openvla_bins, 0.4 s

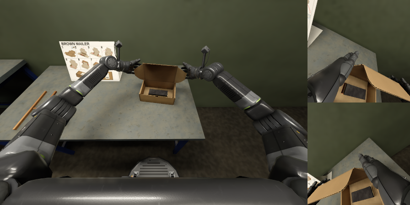R 139 -191 647, -89 3 45, 41 -38 83, 30, tips 56 103 75, 27 144 97, 5 153 101, -18 145 97, -41 126 82. L -61 -213 665, 92 24 29, 16 45 -88, 29, tips 56 -104 74, 27 -143 97, 5 -154 102, -17 -145 97, -41 -124 83. Base. Head 0 52. Camera 617, 0 -59 -81

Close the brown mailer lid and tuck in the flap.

120 126 127 114 142 141 80 128 128 128 128 128 128 128 128 128 128 128 127 129 127 129 136 128 125 116 111 118 78 128 128 128 128 128 128 128 128 128 128 128 128 128 128 129 128 128 128 128 128
